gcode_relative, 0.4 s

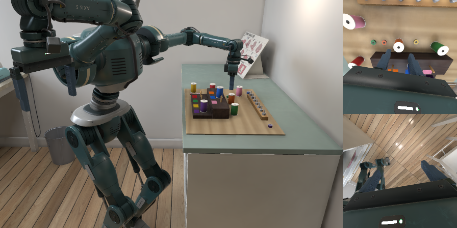R 340 -486 338, 0 0 -100, 0 -100 0, 110. L 359 504 108, 0 0 -100, 38 -92 0, 47. Base. Camera 934 -822 568, -54 74 -40, 81 59 0

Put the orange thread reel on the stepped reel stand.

T2 G91 G1 X2.5 Y6.2 Z-19.2 A-0.2 B0.2 C1.1 S46.9
